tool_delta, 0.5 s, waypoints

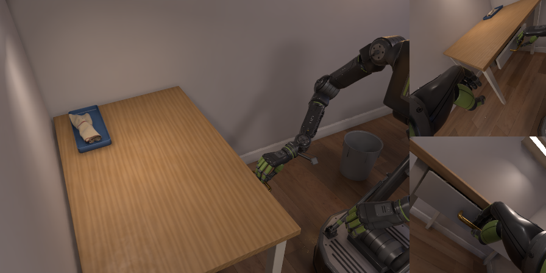R 201 959 968, -53 79 -31, -67 -62 -42, 6, tips 16 35 124, 21 56 126, 5 55 125, -13 54 122, -28 52 109. L 420 815 630, -11 97 22, 98 14 -12, 24, tips 15 -27 124, 21 -66 125, 4 -67 126, -12 -67 121, -28 -69 109. Base. Camera 1672, -2 60 80, 100 4 0

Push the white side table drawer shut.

R497509506499499501494t504531485i499483493m500492496r501494498l500500500 L500500500500500500501t500500500i500500500m500500500r500500500l501500500 B500500500
